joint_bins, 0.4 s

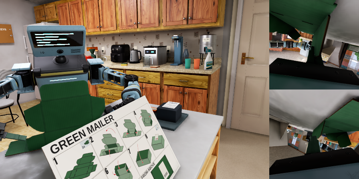R joints 113 35 -81 46 -34 80 -119, 667 -205 85, -2 90 -44, -86 -24 -45, 0. L joints 113 36 -92 65 -15 58 -92, 643 98 81, 2 -96 -26, 100 2 -2, 2. Torso joints 315. Base. Camera 1512 -38 469, -89 37 -25, 40 92 -3

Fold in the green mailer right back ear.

116 146 120 171 127 96 109 0 129 129 128 130 128 127 129 0 127 128 128 128
